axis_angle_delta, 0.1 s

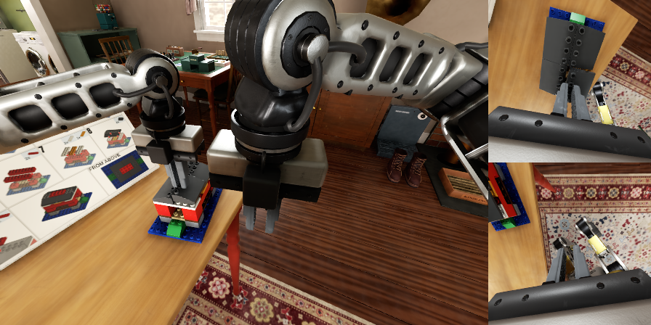R 276 -91 182, 0 1 -100, -46 -89 0, 15. L 454 18 123, 0 0 -100, -46 -89 0, 9. Base. Camera 123 -24 410, 76 -22 -62, -28 -96 0

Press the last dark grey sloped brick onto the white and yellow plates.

right position: 0.0 0.0 0.0; rotation: -0.43 0.90 -0.01 0.1
left position: 0.0 0.1 -0.4; rotation: 0.06 -0.84 -0.54 0.2; gripper: 0.0
base: 0.0 0.0 0.0
